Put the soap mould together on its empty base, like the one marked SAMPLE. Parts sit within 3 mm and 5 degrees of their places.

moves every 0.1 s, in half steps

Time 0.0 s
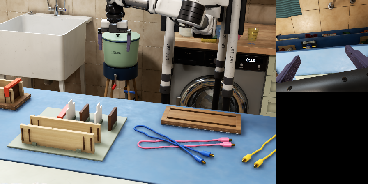C523 R476634672500600500599500489110e548580618

hold
B501498500
B503493500
B506486500
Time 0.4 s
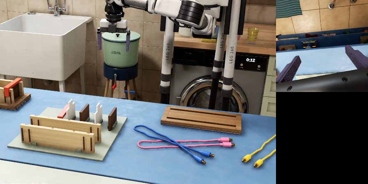C523 R474633671500600500599500489110e547580618

B508479500
B511472500
B513467500
B515463500
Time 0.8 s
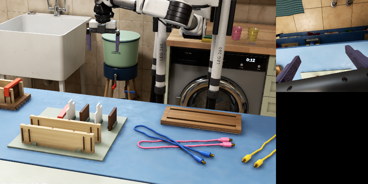C523 R461633668500600500599500489110e536580615

B516460500
B517458500
B517458500
B517459500
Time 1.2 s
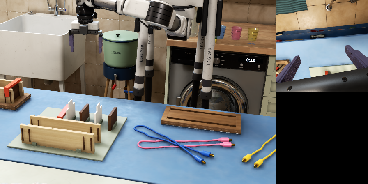C523 R443634663500600500599500489110e519580610

B516461500
B514465500
B512469500
B510475500
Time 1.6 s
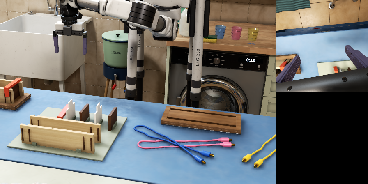C523 R428634659500600500599500489110e503580606

B508481501
B505488500
hold
hold
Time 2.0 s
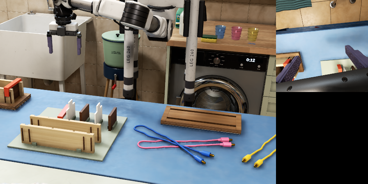C523 R424634658500600500599500489110e497580604

hold
hold
hold
R503500472500496500460
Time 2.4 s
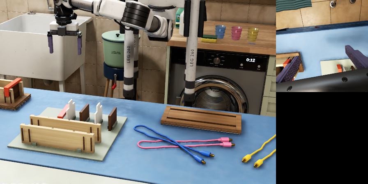C523 R424634658500600500599500489110e497580604

R509500443500490500460
R514500409500476500460
R515500389500460500500
R518500377500450500500
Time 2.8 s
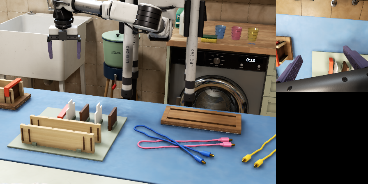C523 R427633638500600500600500510093e507581601

R518500377500446500460
R518502377498446500460
R518500377498446500462
R518502377500444500500
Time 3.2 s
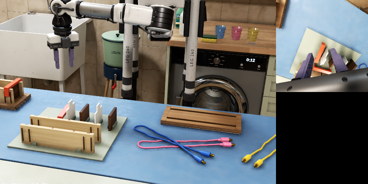C523 R430633612500600500588500547036e519581599

R518502377500444500500
R518508377500446500500
R516512377498446500500
R515520379498444498500
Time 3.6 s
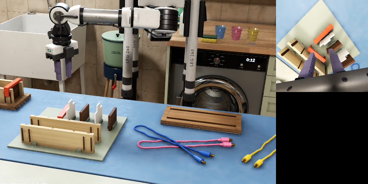C523 R433635586500600500563500578034e523583598

R515526381500446500500
R515544389500448500500
R513560399500452500500
R507570430498464500500
